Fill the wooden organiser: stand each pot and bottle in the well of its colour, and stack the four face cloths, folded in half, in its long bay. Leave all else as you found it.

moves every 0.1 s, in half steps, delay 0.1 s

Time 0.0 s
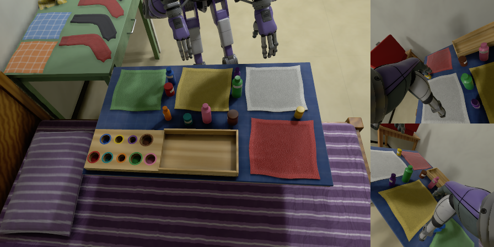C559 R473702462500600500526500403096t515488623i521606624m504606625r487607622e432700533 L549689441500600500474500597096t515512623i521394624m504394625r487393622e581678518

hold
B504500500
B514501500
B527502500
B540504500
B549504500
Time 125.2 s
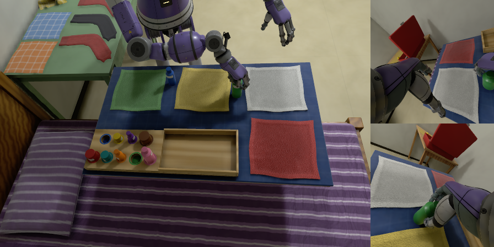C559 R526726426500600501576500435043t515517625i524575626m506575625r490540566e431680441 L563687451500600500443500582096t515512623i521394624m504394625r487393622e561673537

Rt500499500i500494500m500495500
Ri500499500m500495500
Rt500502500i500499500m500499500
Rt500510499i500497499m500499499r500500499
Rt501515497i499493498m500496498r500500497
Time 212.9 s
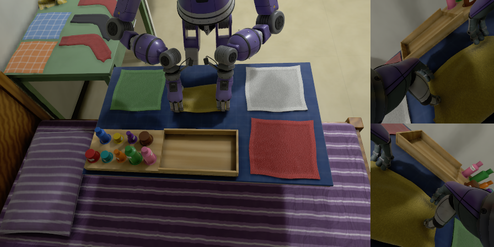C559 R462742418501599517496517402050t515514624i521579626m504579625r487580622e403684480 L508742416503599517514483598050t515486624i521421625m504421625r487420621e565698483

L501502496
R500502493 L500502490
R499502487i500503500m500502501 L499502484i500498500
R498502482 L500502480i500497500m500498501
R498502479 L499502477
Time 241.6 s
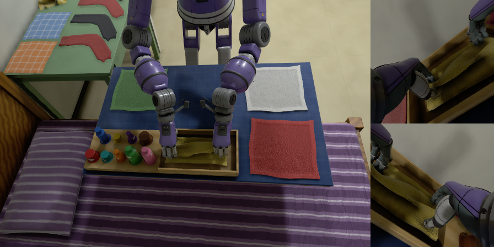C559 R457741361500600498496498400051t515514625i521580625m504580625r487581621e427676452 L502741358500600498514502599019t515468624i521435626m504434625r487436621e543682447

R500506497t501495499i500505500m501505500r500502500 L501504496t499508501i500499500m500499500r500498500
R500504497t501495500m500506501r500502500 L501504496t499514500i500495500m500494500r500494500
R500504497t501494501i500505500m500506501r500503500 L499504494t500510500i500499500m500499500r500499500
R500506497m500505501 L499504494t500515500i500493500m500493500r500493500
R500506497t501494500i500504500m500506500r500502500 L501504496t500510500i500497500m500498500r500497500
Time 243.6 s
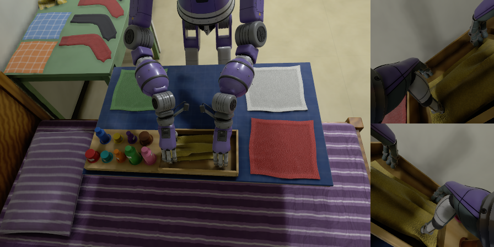C559 R457741358500600499496499400076t516499624i521590625m504590625r487590621e429674450 L502741352500600499514501599085t515506624i521406626m504406625r487406622e539678442

Rt500516501i500492501m500496500 Lt499497501
Rt500511500i500495500m500496500r500497500 Lt499496501
Rt499505500r500497500 Lt499495500
R498506499i500499499m500497500r500495500
Ri500499500m500497500r500495500 Lt500494500
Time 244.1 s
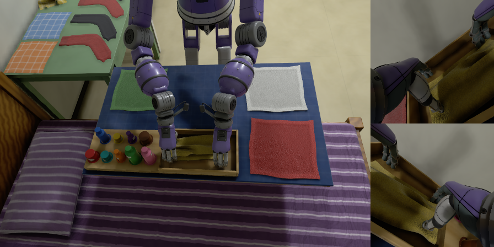C559 R457741358500600499496499400059t516509625i521582626m504585625r487583621e429674450 L501741352500600499514501599083t515504624i521406626m504406625r487406622e539678442

Rt499501500r500496500
Lt500494501
Rr500498500
R497504500t499500500r500499500 L501502498i500499500r500502500
R499502502494498501500t499499500i500503500m500502500r500504500 L502500501494500501500t500492501i500502500m500502500r500505500
R499500502490500500500t499497500i500506500m500504500r500509500 L500500503490500500500t500496500i500503500m500503500r500502500
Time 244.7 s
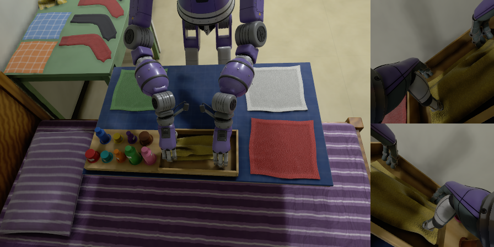C559 R457741358500600498496498400058t516509625i521581626m504583625r487578621e429674450 L502741352500600499514501599079t515500624i521406626m504406625r487407622e539678442

R497500500490500500500i500507500m500505500r500510500 L502500501490500500500t500493500m500502500r500503500
R497500500490500500500t499498499i500503500m500502500r500505500 L501500498489500502500t500499500i500499500r500501500
R498500499490500500500 L500500497489500502500t500497500i500501500m500501500r500503500
R498502499490500500500t499501500i500498500m500498500r500499500 L498500496490500500500t500488500i500506500m500504500r500504500
R498500496490500500500t500508500i500496500m500497500r500495500 L499502494490500500500t500495500i500502500r500503500
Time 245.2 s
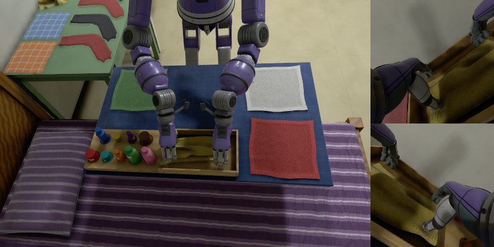C559 R457740358500599489496489401066t515506624i521587626m504587625r487587621e427677453 L502740352499599490514510599074t515498624i521409626m504409625r487411622e541681446

R496500495492500501500t500519499i500491500m500494500r500495500 L500502493492500501500t500494500i500504500m500505500r500504500
R497504493t500501500i500501500m500499500r500499500 L500502493t500498500i500504500m500505500
R499504494t500499500i500500499m500499500r500498500 L501504491497500500500t500495500i500503500m500505500r500505500
R499502494t499494500i500501500m500499500r500499500 L500504490t500495500i500504500m500504500
R499504494t500499500i500500499m500499500r500497500 L499504492t500495500i500504500m500505500r500505500
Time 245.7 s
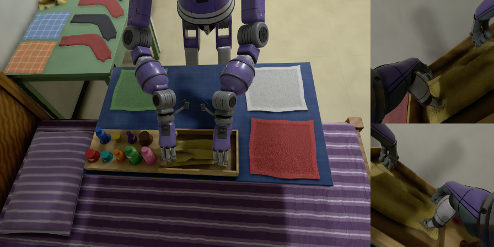C559 R456740356500599485496485401054t515514624i521583625m504583625r487582621e427678454 L501740350498599485514515598060t515491624i521415626m504417625r487418622e541681446

R499504494t500505500i500498500m500499500r500496500 L499506492t500495500i500504500
R499504494t500501500i500499500m500499500r500499500 L500506493t500495500i500504500m500505500r500504500
R500504493t500503500i500498500r500497500 L500504493t500495500i500505500
R500504493t500509499i500494500m500496499r500496500 L500504493t500495501i500505500m500503500r500503500
R499504494t499502500i500496500m500496500r500499500 L500506493t500495501m500502500
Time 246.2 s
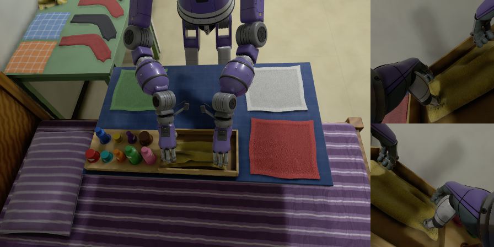C559 R456740355500599485496485401052t515515624i521581625m504581625r487579622e428677453 L501740348498599485514515598048t515486624i521422626m504424625r487423622e540680444

Rt500506500i500496500r500497500 Lt500499500m500501500r500502500
R500502497t499497500i500501500r500501500 Lt501493499i500505499m500503499r500507500
Rt499497500i500501500 Lt500496500i500501500m500501500r500501500
Rt499496500i500501500 Lt501495500i500503500m500501500r500504500
Rt499496501 L500504497t500499500i500499500m500499500r500497500
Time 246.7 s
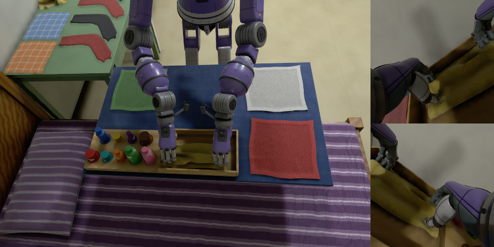C559 R456740354500599485496485401045t515518624i521578625m504578625r487577622e428677452 L501740348498599485514515598040t515481624i521427625m504426625r487428622e539679444

R498502499 Li500499500
hold
R498504499t500497500
hold
Rt499497500 Lt500501500i500498500m500498500r500498500
R500502500 L500502500t500503500i500497500m500497500r500497500
R500500500 L500500500
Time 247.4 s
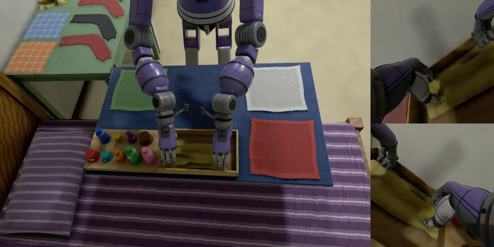C559 R456740354500599485496485401046t515516624i521578625m504578625r487578622e429676452 L501740347498599485514515598042t515481624i521425626m504424625r487424622e539679443

R499494502e488496499 L500494500
R499488502 L500486503t501503501
R500482503 L500478503
R502476504t500500501 L500474503t500501500
R500478507t500502500 L500478510t500499500
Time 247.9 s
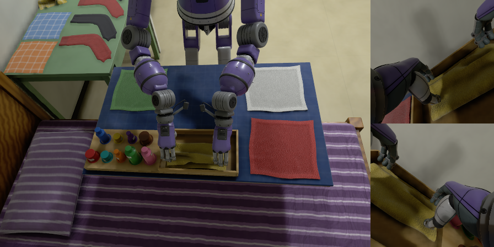C559 R456737354499599485496485401049t515514625i521578625m504578625r487578622e426676452 L501736348498599485513515598047t515485625i521423626m504423625r487423622e541680444

R500484510i500499500m500498500r500498500 L501484516t500497500i500502500m500501501r500502500
R501490516t500506499i500496500m500495500r500495500 L502490521t500494500i500505500m500504501r500505500e524512515
R502492521t500506500m500495500 L503494527i500505500m500505500r500505500
R502496521i500495500m500495500r500495500 L503500530t500495500i500506500m500506500r500505500
R502498521t500504500i500496500m500496500r500496500 L500500527t500497499i500502499m500501499
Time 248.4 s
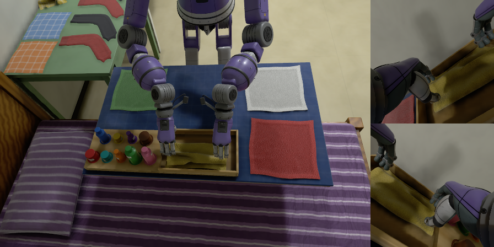C559 R457733359499599485496484401038t515520625i521574625m504573625r487573622e422677455 L502733353498599485513515598037t515479625i521428626m504427626r487427622e546683448

R502500521t500501500i500499500m499500500 L501500526t500489498i500506499m500503499
R500500517t501506499i500498500m500498500 L502498521t499500500i500501500m500501500
R501500513t500501500i500499500m500499500 L503500517t500494499i500504500m500503500
R502500511t500503500 L501500513t500503501i500498501m500501501
R501500508t500499500i500499500 L500502510m500501500
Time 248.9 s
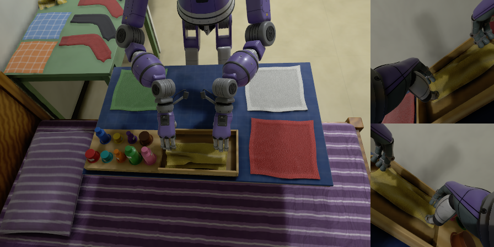C559 R457732363499599485496485401030t515525624i521570625m504569625r487570621e418679459 L502732360498599485513515598026t515473624i521433625m504431625r487430622e550687453

Li500498500
hold
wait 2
R500502503 L499502502
R500504503 L500504500
R499508502 L500508500502500501500
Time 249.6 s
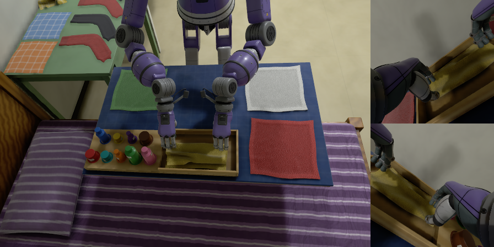C559 R457733364500599485496485401031t515524624i521570625m504569625r487570621e418679459 L502733360498599485513515598030t515475625i521431625m504431625r487430622e550687453

R500512500503500500500 L500510500503500500500
R499516502504500501500 L500514500503500500500
R499516502504500501500 L500516500503500500500
R500518503 L500518500504500501500
R500516500503500500500 L500516497
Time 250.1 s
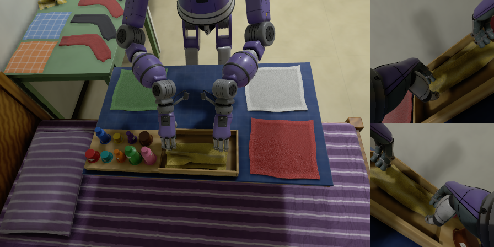C559 R457736365499599487496487401031t515524624i521570625m504569625r487570621e419679459 L502736360498599487513513598030t515475625i521431625m504431625r487430622e549687453

R499514502 L500512497503500500500
R499508502 L498510499
R499508502503500500500 L499508502
hold
R500506500 L500506500
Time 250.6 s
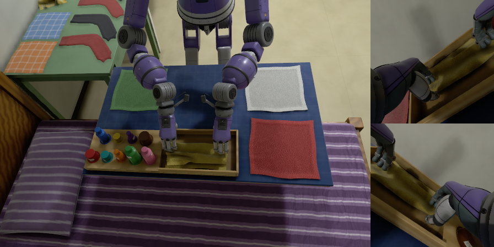C559 R457739365500599490496490401031t515524624i521570625m504569625r487570621e420680459 L502739360498599489514511598030t515475625i521431625m504431625r487430622e548687452

R500508500 L500510500501502498500
R500508500 L500510500
R500508500 L500506500
R500508500 L500506500
R500506500 L502508501
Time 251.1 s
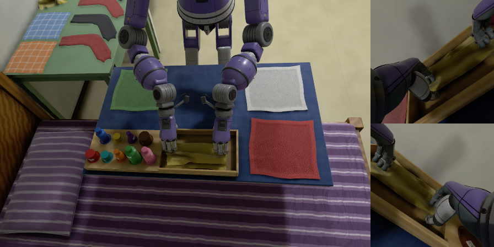C559 R457741365500599490496490401030t515524624i521569625m504569625r487570621e421680459 L502741360499599490515510598029t515475625i521431625m504431625r487430622e547687452

R500506500
L500506500
R500506500 Lm500499501
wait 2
Rt500501500r500497500 L501506498t500498499m500501500r500505500
R500506497t500506499i500497500m500498500r500495500 L501506496t500492498i500503499m500502499r500506500
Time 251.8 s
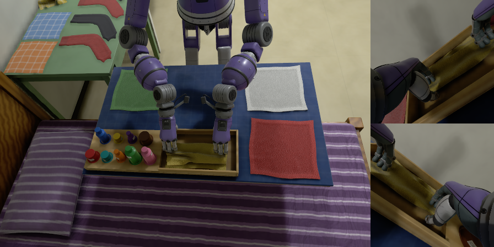C559 R457741365500599489496489401030t515524624i521569625m504569625r487570621e421680459 L502741360499599489514511598030t515475625i521431625m504431625r487430622e547687452

R499504494t501516496i500492498m500496499 L501504496t501484496i500508498m500504498
R499504494t502519495i500490498m500495499r500497500 L501504496t501482495i500509498m500504499
R501504496t502522492i500487496m500493498r500497500 L501502496t502478492i500513497m500506499
R500502497t502520492i499486496m500492498r500497500 L501502496t502480491i499513496m500507498r500502500
R498502496m500493498r500497500 L501502496t502484493i499512496m500507498r500503500
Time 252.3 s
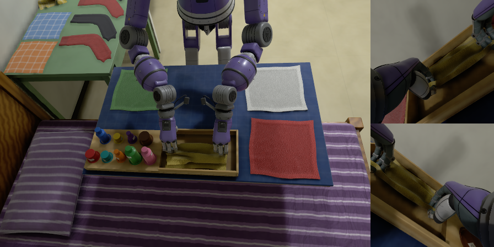C559 R457742364500599489496489401005t517542620i521561623m504564624r487564621e422680458 L502742359499599489515511598005t516457620i521439623m504436624r487436622e546686451

R498502496t501516493i499487496m500494498r500497500 L501502496t502484493i499513496m501506498r500503500
R498502496t502517492i500486495m501494498r500497500 L499502494t502484493m501506499r500503500
R497502493i500485495m501493499 L499502494t502483492i500515495m500507498r500503500
R497502493t502518492r500498500 L499502494t502482492m500507498r500503500
R499502494i499484494m500493498r500498500 L501504496i500516495m500507498
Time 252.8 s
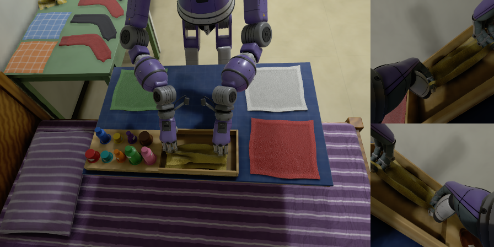C559 R457742363500599489497489401002t517543620i521560624m504559623r487559621e423679457 L502742358499599489514511598002t516456620i520439624m504440624r487440622e546686450

Rt502520491i499483494m500493498r500498500 L501504496t502481491i499516494r500502500
R498504499r500498500 Li499517494m501508498
Rt502519491 Lr500502500
R498504499500500500500t502520490i500482493m500493497r500498500 Lt502480491
Rt502521490m500492497 Lt502479490i499517493m500508497r500502500
L500504500
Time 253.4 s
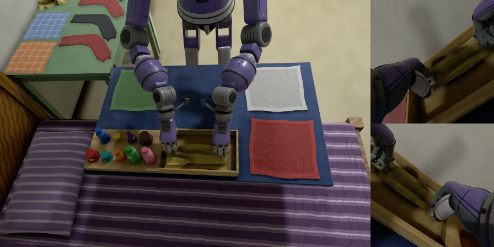C559 R456741362500599489497489401001t517543621i521560625m504557624r487555621e423679457 L502741357499599489514511598001t517456621i521440625m504441625r487444622e545685450

Rt502522490i499482493r500499500 Lt502478489i499518493
Rr500499500
Rt502522489
Rt502523489i498481493m501491497r500499500 Lm501509496r500501500
hold
Ri498481492r500498500
Rt502524488i499480492m500491496
Rr500498500
R497502500 L500500500
R498498499t502525488m501491496 L500496500
R498490499 L501488498500498500500
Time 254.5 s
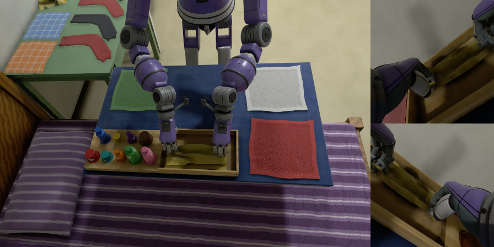C559 R456741362500599489497489401000t517543622i522559626m504556625r487552622e423679457 L502741357499599490514511598001t517456621i522440625m505441625r487445622e545685450

R500480497e489490495 L500480497499498502500
R499470494497500500500t502525487i498479491m501490495r500499500e487486493 L500470497
R499464492 L501464496497500500500
R500462490497500500500 L500462493m500509496
R500464490496500499500i494483492 L500466490496500502500
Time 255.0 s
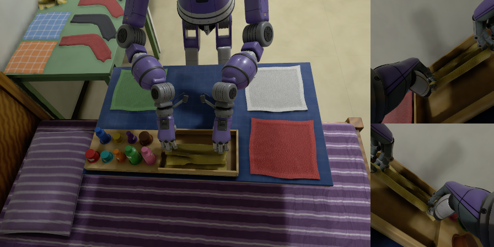C559 R456734361500599488497488401000t517543622i527556625m505556625r487551622e420677456 L502734356498599488513512598001t517456621i522439625m505441625r487445622e547685450

R499466487494500501500 L501464486494500501500
R499466484494500501500 L501464486493500500500
R500466483494500501500i495482492m500490496 L499466484494500501500
R498468482493500500500i496482492 L499470484494500501500
R500470480493500500500 L498470482494500501500
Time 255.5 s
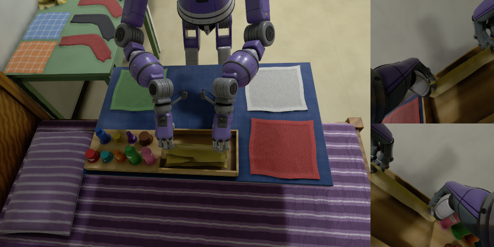C559 R456724356499598482497482402000t515544622i520557625m504556625r487551622e419674454 L502724352497598483513518598000t517456621i522439625m504441625r487445622e548683448

R498472479494500501500 L499472477494500501500e502484484
R499474474t503525487 L499474474494500501500
R498478472496500499500 L500476473494500501500
R497480473496500499500 L497480473
R497480473496500499500 L497482473497500500500
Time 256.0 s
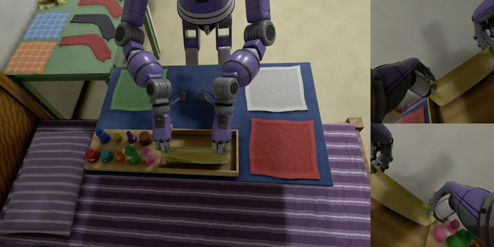C559 R456717349499597478497478403000t516544622i523557626m504556625r487551622e421671451 L501717345496597478513523596000t517456621i522439625m504441625r487445622e547679444

R498484476 L499486477497500500500
R500488480497500500500 L500486480497500500500
R499490484496500502500 L499490484497500500500
R498492489 L498492489
R499496492 L499496492
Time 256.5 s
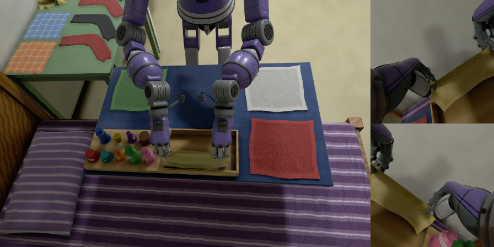C559 R455713344499597475497475403000t516544622i523557626m504556625r487551622e424668448 L501713340496597476513525596000t517456621i522439625m504441625r487445622e544675440

R499498494 L499498494
hold
hold
hold
hold
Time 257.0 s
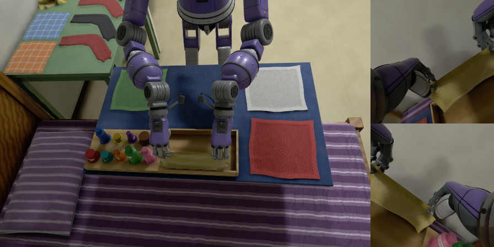C559 R455712343499597475497475403000t516544622i523557626m504556625r487551622e424667447 L500712339496597475513525596000t517456621i522439625m504441625r487445622e543674439

hold
hold
hold
hold
hold
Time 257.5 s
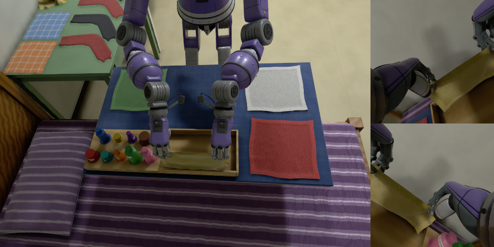C559 R455712343499597475497475403000t516544622i523557626m504556625r487551622e424667447 L501712339496597475513525596000t517456621i522439625m504442625r487445622e543674439

hold
hold
hold
hold
hold
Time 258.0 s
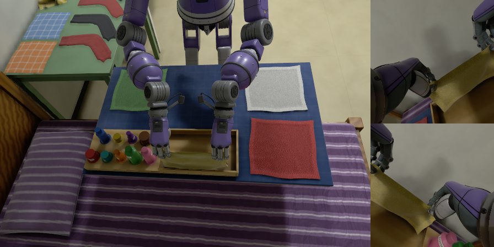C559 R455712343499597475497475403000t516544622i523557626m504556625r487551622e424667447 L501712339496597475513525596000t517456621i522439625m504442625r487445622e543674439

hold
hold
hold
hold
R501502498 L501502498498500499500
R502506497498500499500 L502504497
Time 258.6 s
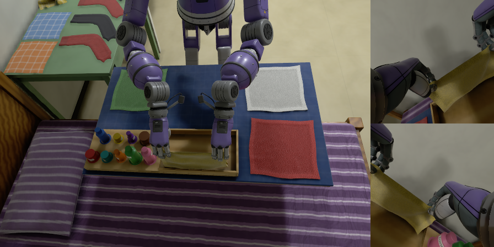C559 R455712343499597475497475403000t516544622i523557626m504556625r487551622e424667447 L501712339496597475513525596000t517456621i522439625m504442625r487445622e543674439

R502508497 L502510497
R504512498 L501512496
R503514507 L501512506
R502512518501500498500 L502510518
R501508526 L503510527
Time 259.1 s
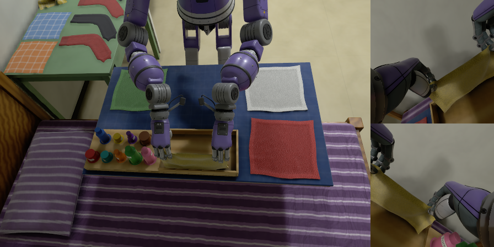C559 R456715343499597474497474403000t516544622i523557626m504556625r487551622e426668447 L501715338496597475513526596000t517456621i522439625m504442625r487445622e543674440

R503508530503500500500 L503510530
R503510530e481510513 L503510530503500500500
R502510528 L502510528
R502512528503500500500 L502512528
R502514528 L502514528503500500500
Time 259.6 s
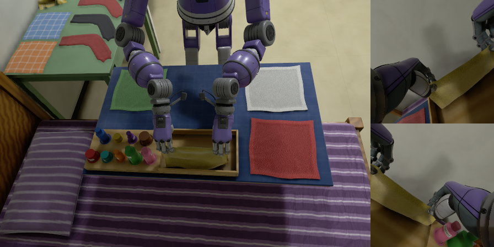C559 R457718350500597475497475403000t516544622i523557626m504556625r487551622e420672452 L502717346497597476513525596000t517456621i522439625m504442625r487445622e547680445

R503514527 L502512528
R501514526502500501500 L503514527
R501514526 L501516526
R501516526503500500500 L501516526503500500500
R502518524 L502518524
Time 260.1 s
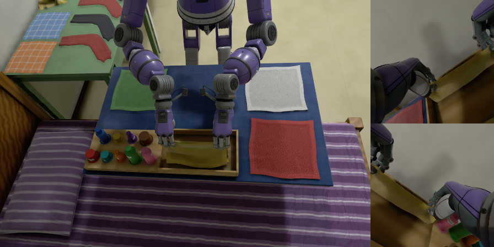C559 R457721358499597477497477403000t516544622i523557626m504556625r487551622e417676456 L502721354497597477513524596000t517456621i522439625m504442625r487445622e551685450

R501520523 L502520521
R502522524503500500500 L501522523503500500500
R502520521 L501520523
R502522521 L502522521e512508514
R502524521 L502522518
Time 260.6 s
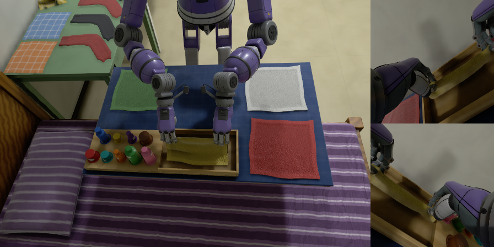C559 R458727364500598479496479402000t516544622i523557626m504556625r487551622e416679461 L503727360497598479513521597000t517456621i522439625m504442625r487445622e552689455

R502522518 L502522518
R501520516 L500522517
R501518513 L501520513
R500518510e496502505 L502518511
R501514508 L501514508
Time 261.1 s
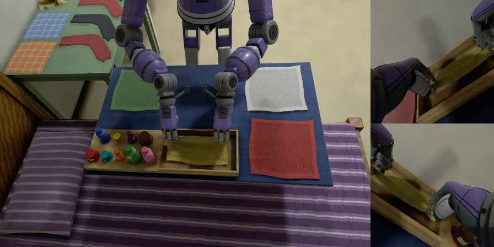C559 R458733369500598479496479402000t516544622i523557626m504556625r487551622e415682465 L503733365497598479513521597000t517456621i522439625m504442625r487445622e554691459

R501510506 L500510507
R501508506 L501508506
L500504503
hold
hold
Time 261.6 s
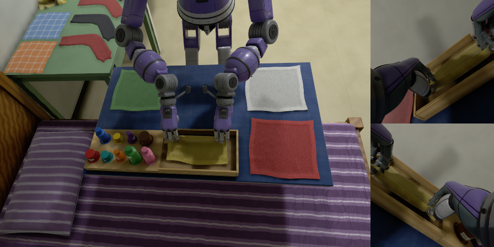C559 R458735371500598479496479402000t516544622i523557626m504556625r487551622e415683465 L504735367497598479513521597000t518456621i523439625m504442625r487445622e554692461

hold
hold
hold
hold
hold
hold
hold
hold
hold
hold
hold
hold
hold
hold
hold
hold
hold
hold
Li498519492
hold
hold
Lt501478489
hold
hold
Lr500501500
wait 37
R500506497 L500506497
R500510493 L500510493
R500512490t502517492i497486494m500493496r500502500 L498512489t500485494i497515495m500506498r500498500
R498510489t500503499i497495498m500499499r500506500 L498510489t498500500i498506498m500501499r500494500
